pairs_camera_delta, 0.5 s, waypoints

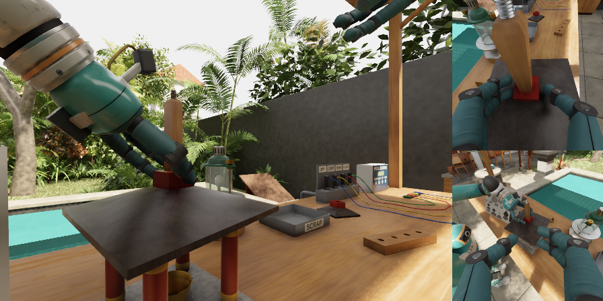R 166 -171 252, -84 53 10, 12 0 99, 31, tips 0 -24 146, 12 23 147, -12 24 146. L -75 26 275, 44 64 63, 75 13 -65, 50, tips 0 34 145, 12 -33 146, -12 -33 146. Base. Head -18 0. Camera 1110, 0 -100 0

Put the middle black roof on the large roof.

R: position x=+0 y=+0 z=+0 grip=+1 thumb thumb_x=+0 thumb_y=+0 thumb_z=+0 index index_x=+0 index_y=+1 index_z=+0 middle middle_x=+0 middle_y=+1 middle_z=+0 | L: position x=-38 y=-58 z=-27 grip=+1 thumb thumb_x=+0 thumb_y=+0 thumb_z=+0 index index_x=+0 index_y=+0 index_z=+0 middle middle_x=+0 middle_y=+0 middle_z=+0 | base forward=+0 left=+0 turn_left=+0.0
